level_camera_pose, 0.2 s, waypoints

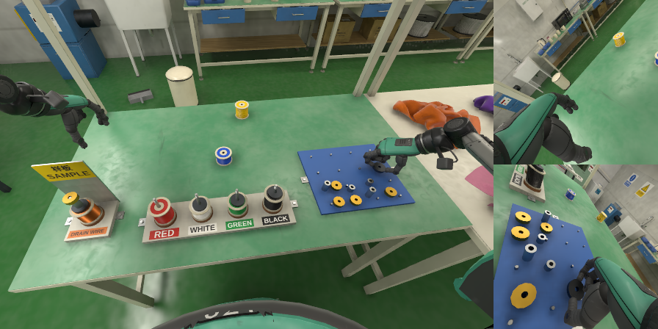R 433 553 433, 0 100 0, -86 0 51, 19, tips 17 22 107, 17 69 108, 6 43 68, -10 40 61, -21 40 55. L -416 401 438, 0 100 1, -16 1 -99, 74, tips 15 -2 125, 23 -91 125, 7 -91 125, -10 -40 66, -22 -39 59. Base. Head -8 49. Camera 570, 0 78 63, 100 -1 0
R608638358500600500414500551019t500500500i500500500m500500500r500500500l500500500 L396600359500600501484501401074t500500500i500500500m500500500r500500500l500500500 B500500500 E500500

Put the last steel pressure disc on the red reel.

R603631357500600500413500550005t501508497i501493498m500500498r500500498l500500498 Lt500499500 E499500
